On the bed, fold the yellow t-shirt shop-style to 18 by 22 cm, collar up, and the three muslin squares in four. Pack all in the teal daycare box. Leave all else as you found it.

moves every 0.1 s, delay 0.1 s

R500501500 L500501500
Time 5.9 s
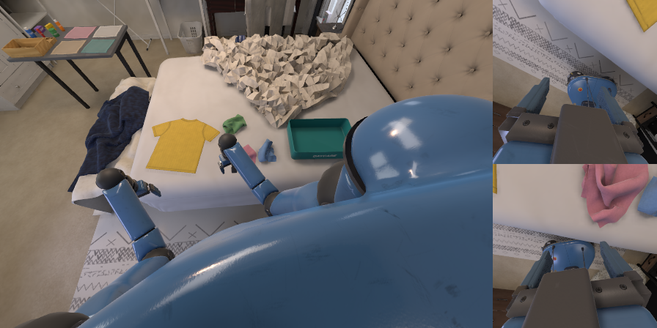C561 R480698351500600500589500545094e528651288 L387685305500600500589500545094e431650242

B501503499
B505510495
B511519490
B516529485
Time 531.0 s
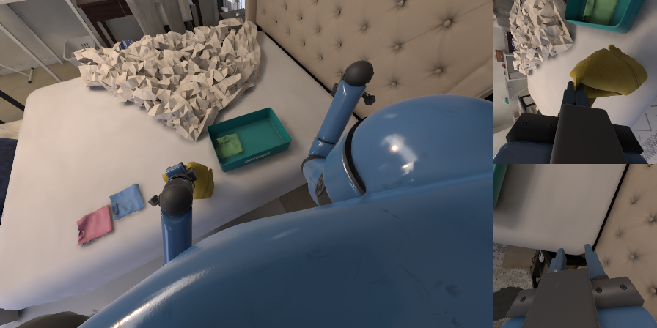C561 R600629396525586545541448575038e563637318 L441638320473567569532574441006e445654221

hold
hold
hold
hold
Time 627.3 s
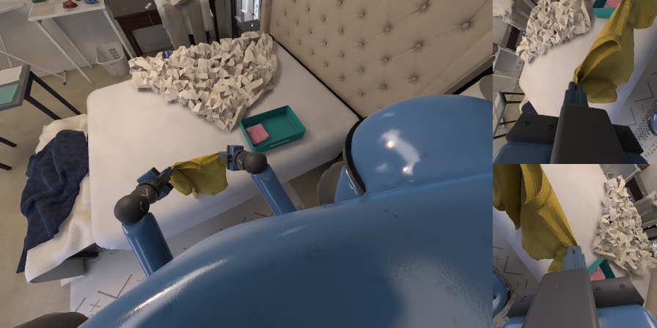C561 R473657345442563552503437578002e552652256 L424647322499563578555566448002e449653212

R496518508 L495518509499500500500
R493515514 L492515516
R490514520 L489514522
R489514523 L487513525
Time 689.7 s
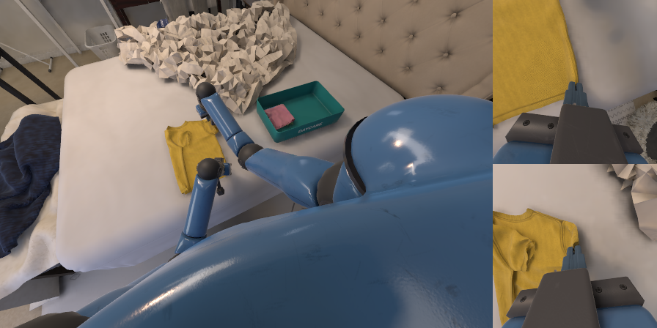C561 R449663406483593532584497554002e504626323 L474673337511589545599491494002e450652238

R481495491503501498500 L493498496501498495500
R481497490503501498500 L492498496501498495500
R480498490503502499500 L491500496501498495500
R481500491503502499500 L492501496501498494500
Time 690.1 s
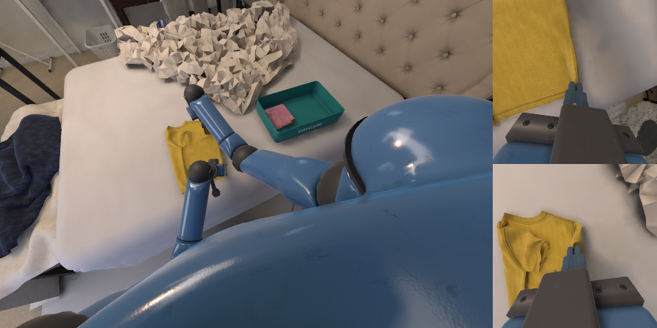C561 R441660402486592536586493551002e499624321 L471672335516587547599484497002e448653235

R481502491503502499500 L492501496502498494500
R481503490503501499500 L492502496502498494500
R480504490503501499500 L492502496501498495500
R481505491502502499500 L491502496501498495500
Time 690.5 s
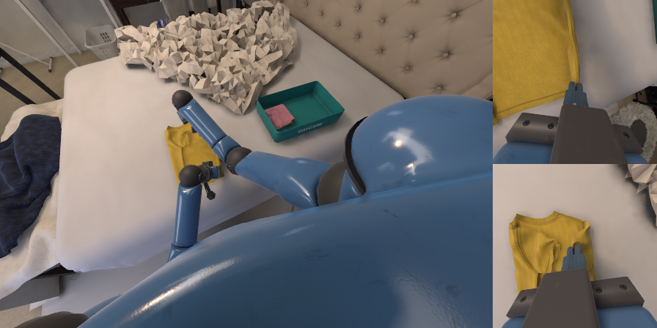C561 R432661398488591541587489549002e493623317 L467672333523584549596474500002e446653230

R482506491502502498500 L492503496501498494500
R482507491503501499500 L492503496501498494500
R482508491503501499500 L492504496501498495500
R482510491503502499500 L493505497502499496500
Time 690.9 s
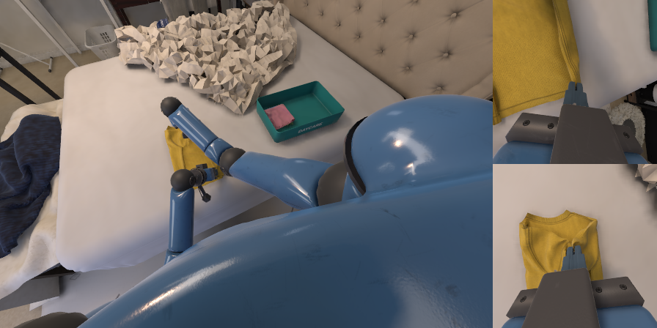C561 R424663394491589544588486546002e489621316 L464673332528581551594467502002e445654227

R482510491503502499500 L493505497502499495500
R483511491503501499500 L493506496501498495500
R484512492503501498500 L493506496500498496500
R484514493503502498500 L493506497501499496500
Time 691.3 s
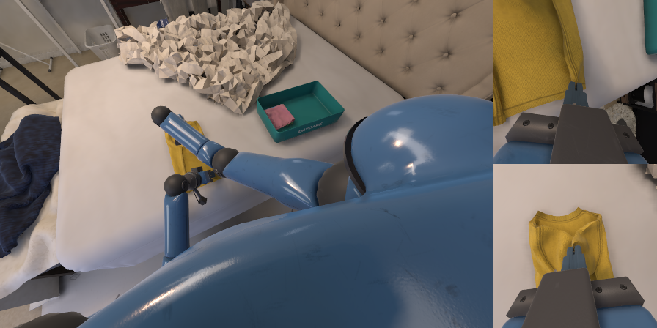C561 R416667390493587548588483544002e484617313 L460674330532578553591460503002e445654223

R484513493503502499500 L494507497501499496500
R486513493503502499500 L494508497501499497500
R488512494503502499500 L495507498501499498500
R492510496502501499500 L496505498500499498500
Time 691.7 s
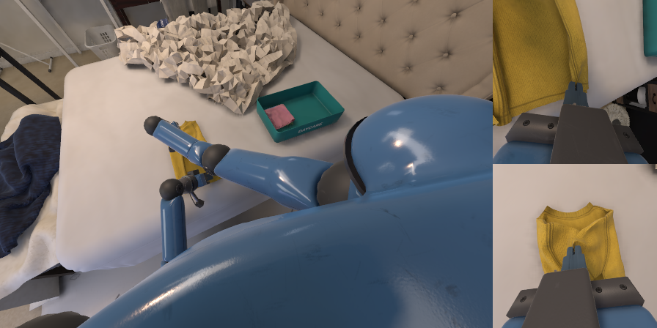C561 R410672387497585552589479540002e477610313 L458677329536575555589455504002e445654220

R495507498501501499500 L498504499
R497504499
hold
L500501499
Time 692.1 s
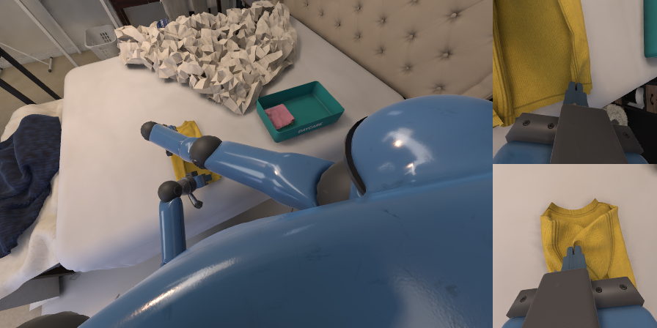C561 R408675386499584554590477538002e472601313 L456678329537575555588453505002e446654219

hold
L500501500
hold
hold
R499502501
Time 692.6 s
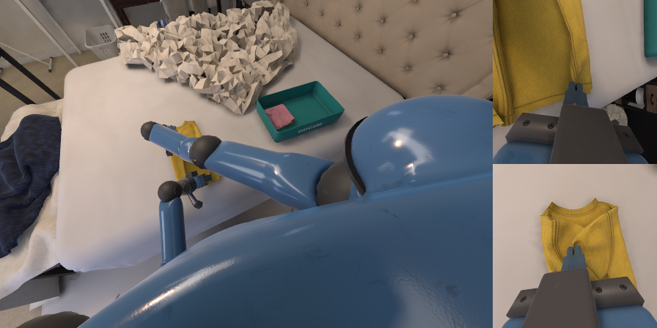C561 R408675386499584554590477538002e472601313 L456678329537575555588453505002e446654219

hold
R498501501
Re501502500
hold
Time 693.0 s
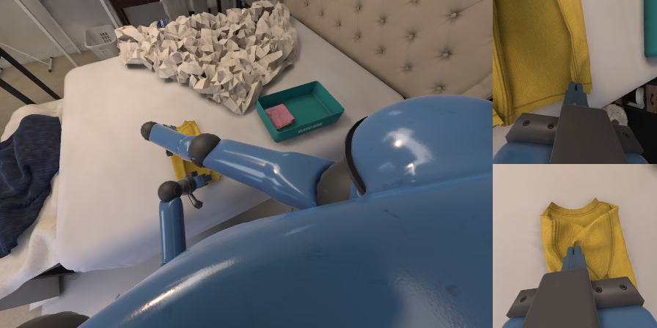C561 R407675386499584554589477538002e472600314 L456678329537575555588453505002e446654219

hold
hold
hold
R498501501501500501500 L499501499
R498500500501499502500 L498500498
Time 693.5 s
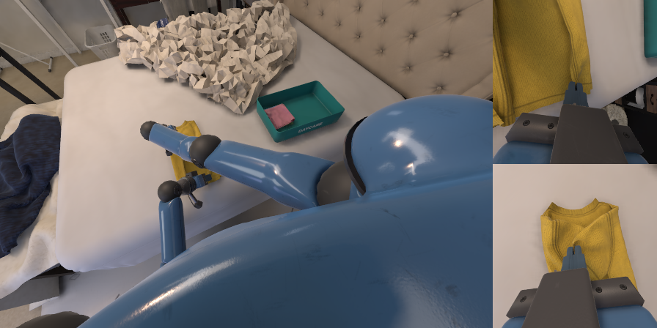C561 R407675386499584554590477538002e472601314 L456678329537575555588453505002e446654219

R497499499501499504500 L497499497
R496498499502499506500 L495499496501500500500
R495499499503499506500 L494499496
R494500498503498506500 L494500496501500501500
